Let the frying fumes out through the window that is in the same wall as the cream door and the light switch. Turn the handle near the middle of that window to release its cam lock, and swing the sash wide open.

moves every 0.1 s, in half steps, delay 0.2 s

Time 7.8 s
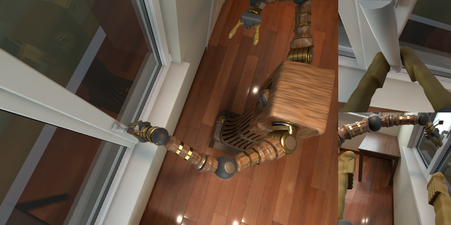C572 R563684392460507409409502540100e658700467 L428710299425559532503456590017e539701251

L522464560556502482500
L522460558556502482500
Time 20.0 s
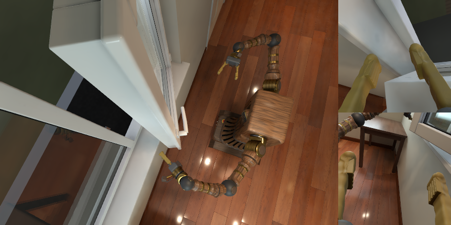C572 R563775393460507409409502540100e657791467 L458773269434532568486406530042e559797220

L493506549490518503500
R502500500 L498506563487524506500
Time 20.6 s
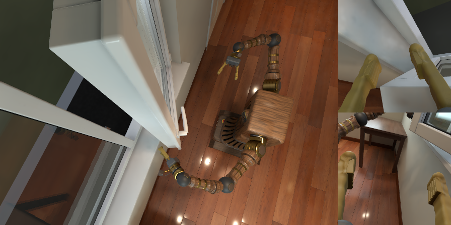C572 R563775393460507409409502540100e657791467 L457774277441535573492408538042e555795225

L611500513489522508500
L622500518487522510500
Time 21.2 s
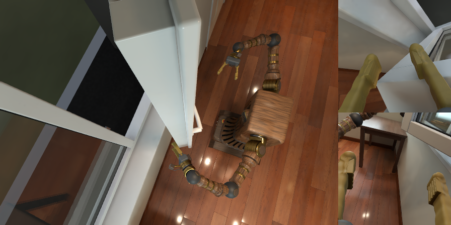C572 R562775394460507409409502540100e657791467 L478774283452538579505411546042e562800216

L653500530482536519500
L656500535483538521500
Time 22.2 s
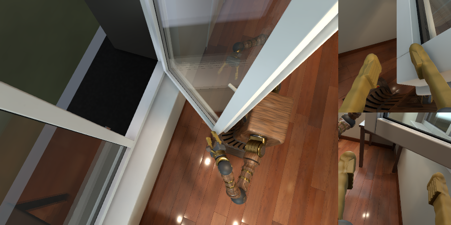C572 R563775393460507409409502540100e657791467 L533775299478547585550430551042e573805208

L616500581489530520500e465446537
L608500578490528517500e463444541
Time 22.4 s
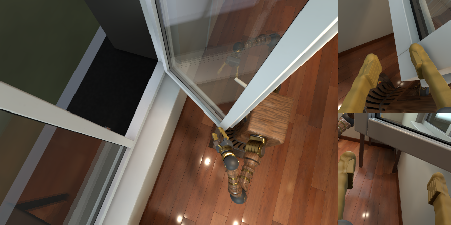C572 R563775393460507409409502540100e657791467 L544775305483550585558436550042e572802209

L595498574492524517500e462444546
L582498568492520515500
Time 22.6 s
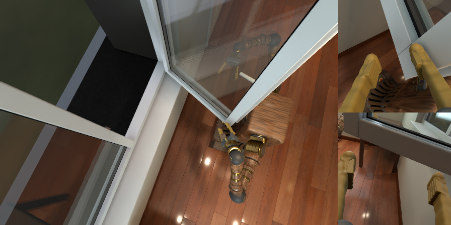C572 R563775393460507409409502540100e657791467 L553775312487552584566441547042e571798211

L571498561494518513500
L562498556493516511500
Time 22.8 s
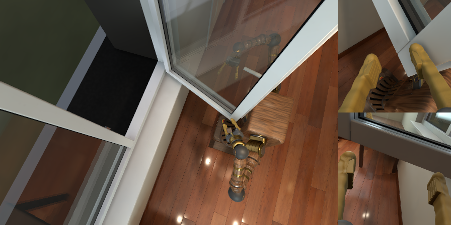C572 R563775393460507409409502540100e657791467 L560775318490554584571445544042e568794214

L550500544495514509500
L537498533497510506500
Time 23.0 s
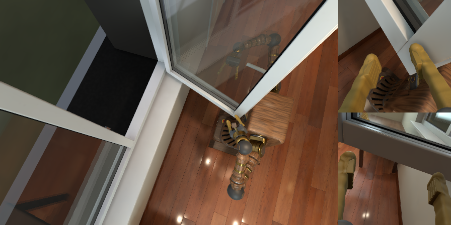C572 R563775393460507409409502540100e657791467 L566775323492556583576449541042e567789217

L523498519
L513498508
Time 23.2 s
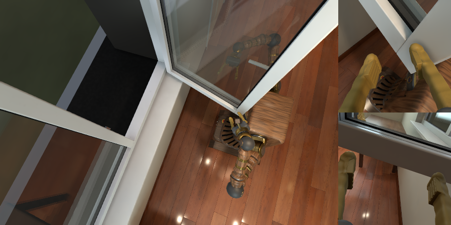C572 R563775393460507409409502540100e657791467 L570775327494557582578452539042e565785220

hold
hold
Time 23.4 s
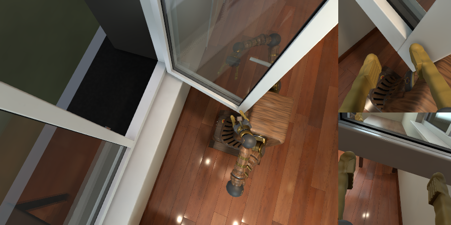C572 R563775393460507409409502540100e657791467 L572775329495557582580453538042e565784222

hold
hold
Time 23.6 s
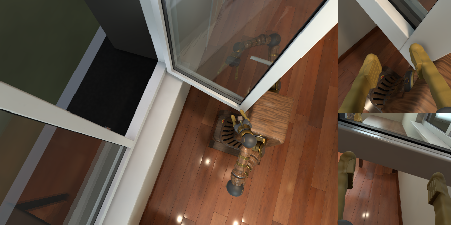C572 R563775393460507409409502540100e657791467 L572775330495557582580454538042e565783222

hold
hold
L500498500
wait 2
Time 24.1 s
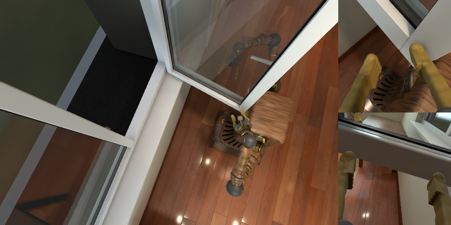C572 R563775393460507409409502540100e657791467 L572775330495557582580453538042e565783222

hold
hold
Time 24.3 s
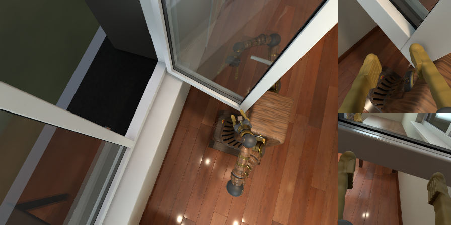C572 R563775393460507409409502540100e657791467 L572775330495557582580453538042e565783222

L491500481
L476500461500500502533
L454498430
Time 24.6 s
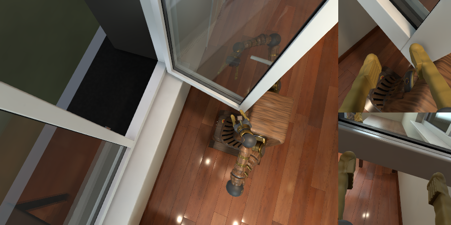C572 R563775393460507409409502540100e657791467 L572775330495557582580453538042e565783222

R504498497 L437498408500500502540
L437498406500500500535
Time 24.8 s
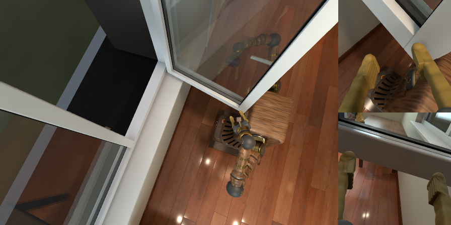C572 R563775394460507409409502540100e657791467 L570775327495557582580454538056e565785221

L447500420
L469500448
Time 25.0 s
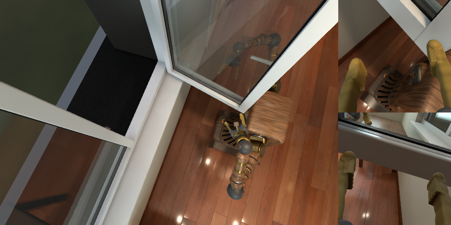C572 R563775394460507409409502540100e657791467 L565775320495557582580454537096e567790217

hold
L496498488
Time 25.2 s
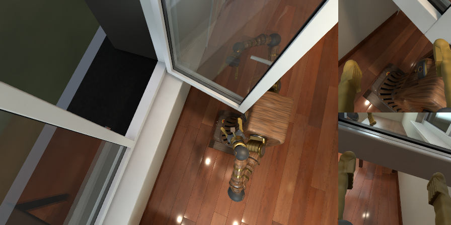C572 R563775393460507409409502540100e657791467 L561775313495557582580454537100e568795214

hold
hold
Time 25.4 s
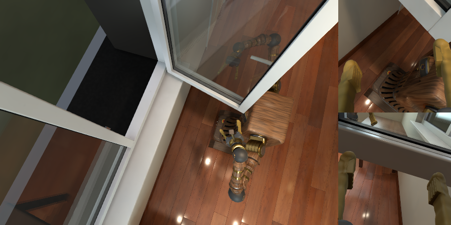C572 R563775393460507409409502540100e657791467 L559775311495557582580454537100e569797213

hold
hold
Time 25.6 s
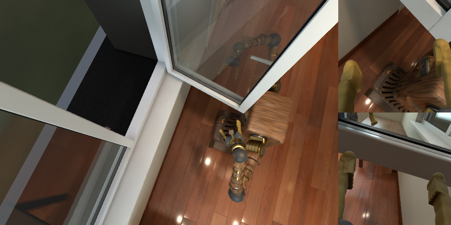C572 R563775393460507409409502540100e657791467 L559775311495557582580454538100e569797213

hold
hold
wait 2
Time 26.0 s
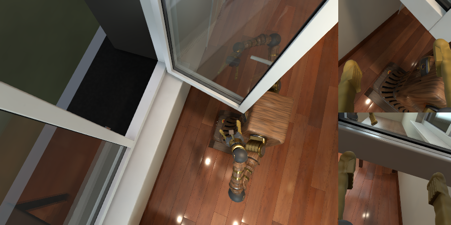C572 R563775393460507409409502540100e657791467 L559775311495557582580454538100e569797213

hold
hold
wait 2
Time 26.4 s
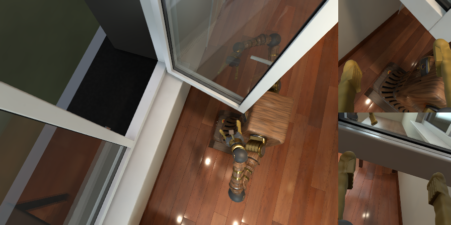C572 R563775393460507409409502540100e657791467 L559775311495557582580454538100e569797213

hold
hold
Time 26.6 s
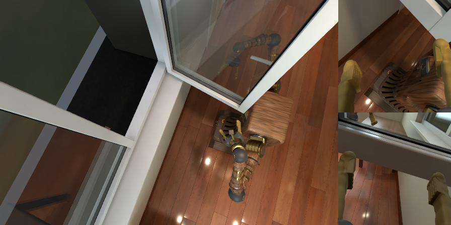C572 R563775393460507409409502540100e657791467 L559775311495557582580454538100e569797213

hold
hold
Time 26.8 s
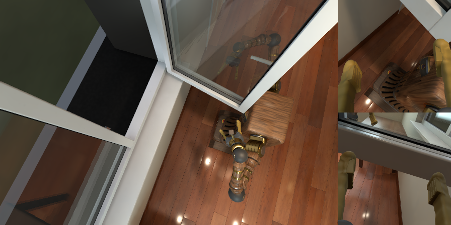C572 R563775393460507409409502540100e657791467 L559775311495557582580454538100e569797213

done
